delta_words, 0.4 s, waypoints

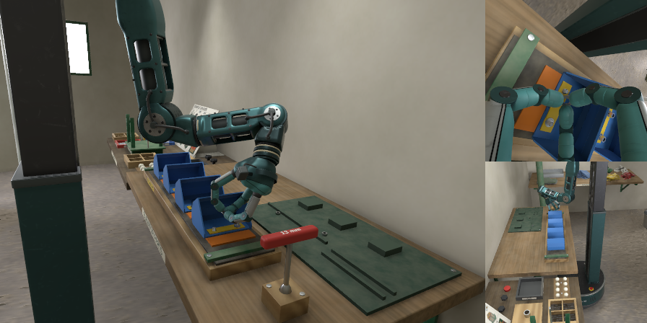R -31 297 647, -59 81 -2, -44 -30 85, 10, tips 0 -13 136, 12 7 136, -11 7 136. Base. Camera 1242, 1 26 97, 100 -4 0

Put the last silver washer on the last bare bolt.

R left 3 down 7 away 3 ccw 1 tipleft 1 close 4t500501499i498499499m502499499 B500500500
